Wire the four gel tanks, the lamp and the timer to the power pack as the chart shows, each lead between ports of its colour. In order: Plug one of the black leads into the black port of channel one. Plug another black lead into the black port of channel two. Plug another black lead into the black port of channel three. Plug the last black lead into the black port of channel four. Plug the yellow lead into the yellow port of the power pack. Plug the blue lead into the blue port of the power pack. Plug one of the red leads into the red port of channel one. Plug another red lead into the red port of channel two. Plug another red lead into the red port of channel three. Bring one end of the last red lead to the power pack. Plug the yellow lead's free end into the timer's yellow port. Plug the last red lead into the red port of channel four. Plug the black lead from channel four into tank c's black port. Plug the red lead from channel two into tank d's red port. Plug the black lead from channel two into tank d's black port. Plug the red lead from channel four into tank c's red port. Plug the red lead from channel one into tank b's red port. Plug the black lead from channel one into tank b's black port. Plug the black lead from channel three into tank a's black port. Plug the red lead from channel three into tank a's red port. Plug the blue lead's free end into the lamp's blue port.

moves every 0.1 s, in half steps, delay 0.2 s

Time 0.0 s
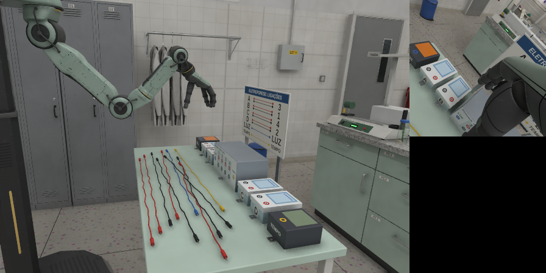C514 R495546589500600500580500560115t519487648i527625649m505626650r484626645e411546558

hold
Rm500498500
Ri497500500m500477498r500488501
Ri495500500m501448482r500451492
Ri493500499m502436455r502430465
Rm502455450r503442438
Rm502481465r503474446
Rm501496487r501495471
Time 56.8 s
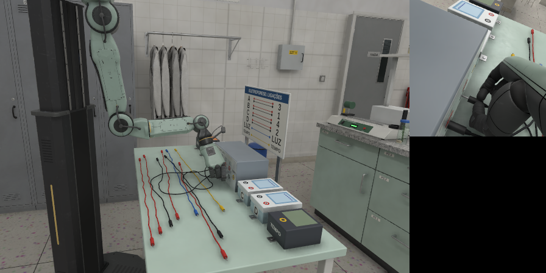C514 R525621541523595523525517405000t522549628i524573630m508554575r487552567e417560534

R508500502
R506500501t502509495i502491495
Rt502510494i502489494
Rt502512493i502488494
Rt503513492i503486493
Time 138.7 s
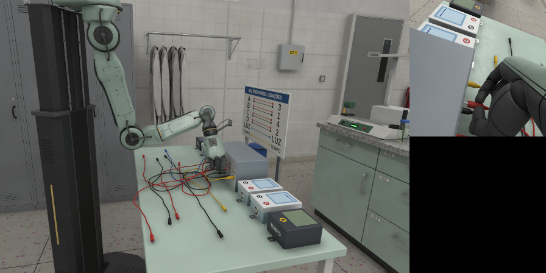C514 R526612539521596518506517402000t519542628i525566630m508554575r487552567e427575537

R511498507t502510496i502490494
Rt502511496i502488493
R507500504t503512495i503487492
Rt504514494i503485490
Ri504484489
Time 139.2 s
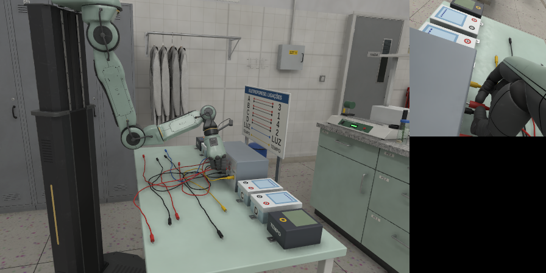C514 R526611539521596518506517402000t517543628i525566630m508554575r487552567e428574537

R509500506
R513500507
R516498510
R520498511
R524498512
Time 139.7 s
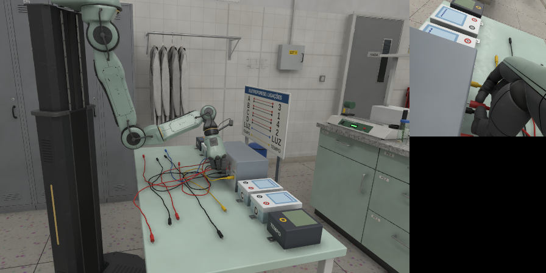C514 R527611540521596518506517402000t517544627i525566630m508554575r487552567e429574537

R528498513t508514493i503485491
R528500513
hold
R519498508
R517498508
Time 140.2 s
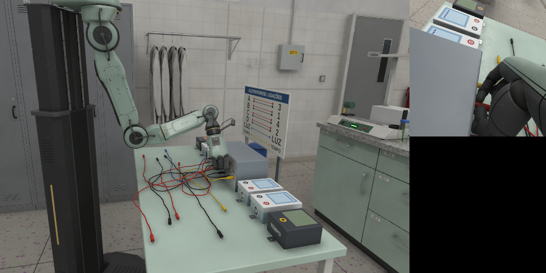C514 R529611541521596518506517402000t518544627i526567631m508554575r487552567e431574538

hold
R519500508
R517498508
R509498504
R505500503
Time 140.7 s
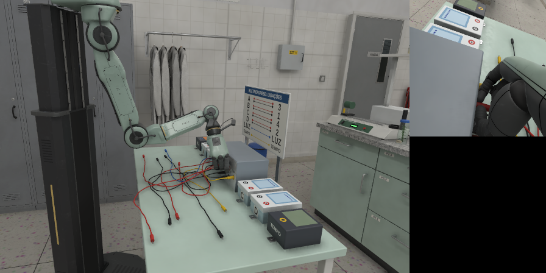C514 R529611541521596518506517402000t518544627i526567631m508554575r487552567e431573538

hold
hold
hold
hold
hold
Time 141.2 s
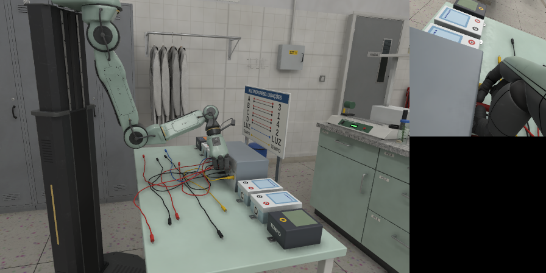C514 R529611541521596518506517402000t518544627i526567631m508554575r487552567e431574538

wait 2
R503500503t504510496i501490495
R500500502t501502499i500497499
Rt500499500i500501500
R500496502
R495480497t500499500
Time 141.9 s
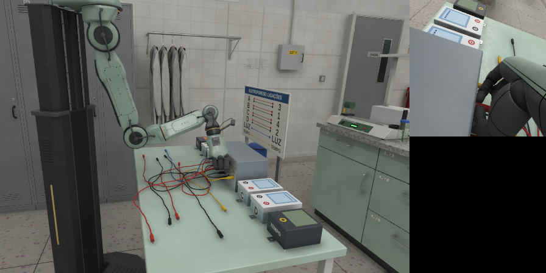C514 R529611541522596518506517402000t518543628i525567631m508554575r487552567e430574538

R486462491t500499500i500501500
R472444479499504498500t500496500i499505500m500500501r500499501
R461438466497510495500t502493501i499509500m500499506r500498506
R462446444496526491500t503495501i499507500m500497509r500496508
R471460423493540484500i499504500m500498509r500497508
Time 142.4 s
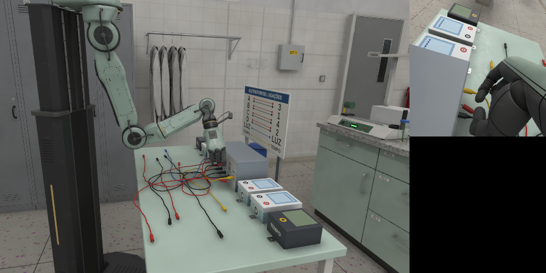C514 R523600536524596516503516401005t519539628i525573631m508554577r487551569e428574537

R487478417490548483500t502500500m500500507r500499506
R500492420490552483500m500501505r500500504
R508504424489552485500
R507516426489550487500m500500502r500500502
R503544433491552494500
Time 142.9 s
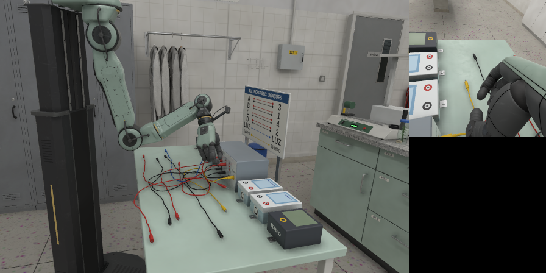C514 R521594516541591497467512406009t522536628i524577631m508552588r487548578e426575535

R497572442494552499500
R492586455495546505500
R487590468498538510500
R487578478500530508500
R487558485501524506500
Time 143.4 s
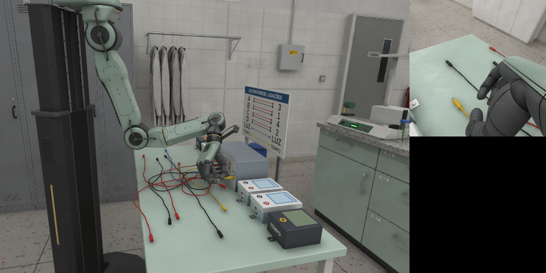C514 R519613498533590472426506433009t522536628i524577631m508552589r487548580e436572533

R492530492501514504500
R497508497
hold
hold
hold
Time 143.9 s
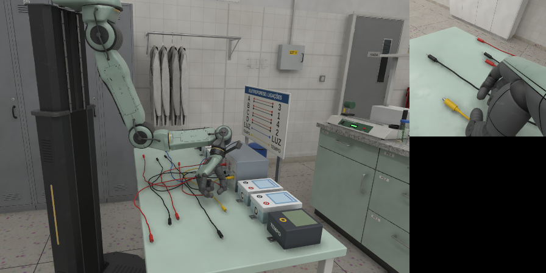C514 R517622496526591468418504442009t522536628i524577631m508552589r487548580e439571532

hold
hold
hold
hold
hold
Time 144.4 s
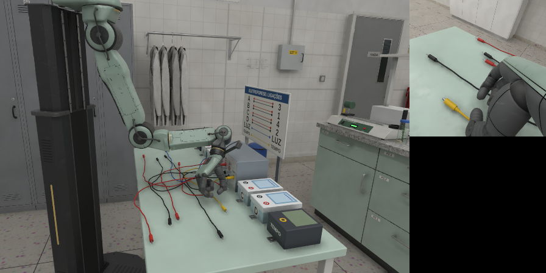C514 R517622496527591468419504442009t522536628i524577631m508552589r487548580e439571532

hold
hold
hold
hold
hold
